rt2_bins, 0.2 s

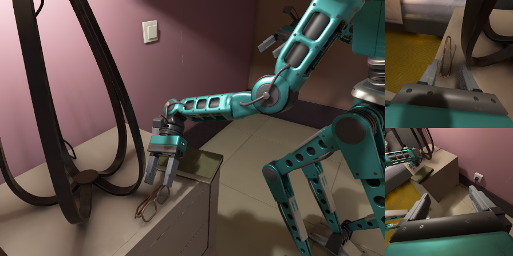R 437 -68 273, 29 80 -53, 94 -35 -1, 94. L 291 539 45, -46 63 -63, 88 42 -23, 51. Camera -178 791 503, 68 -54 -49, -62 -79 0

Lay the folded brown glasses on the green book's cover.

0 128 128 128 128 128 128 0 123 133 121 128 128 128 117
